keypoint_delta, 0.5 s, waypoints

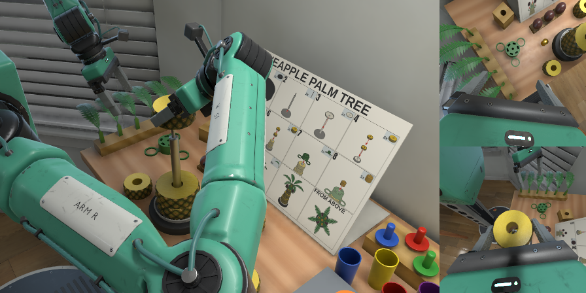R -88 438 681, -61 68 41, 56 0 83, 83. L -252 563 925, 40 92 -3, -7 0 -100, 110. Camera 727, 0 61 79, 100 0 0

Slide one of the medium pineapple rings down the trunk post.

R495616501503500504498500497 L500500500500500496501500505
